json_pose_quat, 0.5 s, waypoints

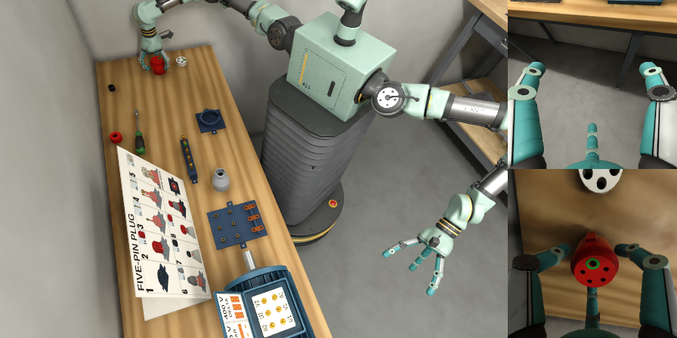R 307 -703 39, 0 0 -100, 63 78 0, 75, tips 0 -46 147, 39 23 147, -39 22 147. L 296 574 69, 76 3 -65, 24 -94 24, 142, tips 0 82 147, 71 -41 147, -71 -41 147. Base. Camera 849 401 992, -42 -36 -84, -72 70 6
{"right": {"position": [0.307, -0.703, 0.039], "rotation": [0.001, 0.334, 0.943, -0.002], "gripper": 0.075, "thumb": [0.000, -0.046, 0.147], "index": [0.039, 0.023, 0.147], "middle": [-0.039, 0.022, 0.147]}, "left": {"position": [0.296, 0.574, 0.069], "rotation": [0.059, 0.892, 0.163, 0.417], "gripper": 0.142, "thumb": [0.000, 0.082, 0.147], "index": [0.071, -0.041, 0.147], "middle": [-0.071, -0.041, 0.147]}, "base": [0.000, 0.000, 0.000]}

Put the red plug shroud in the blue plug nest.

{"right": {"position": [0.304, -0.700, 0.038], "rotation": [-0.001, 0.339, 0.941, 0.002], "gripper": 0.044, "thumb": [0.000, -0.034, 0.147], "index": [0.030, 0.018, 0.147], "middle": [-0.029, 0.017, 0.147]}}
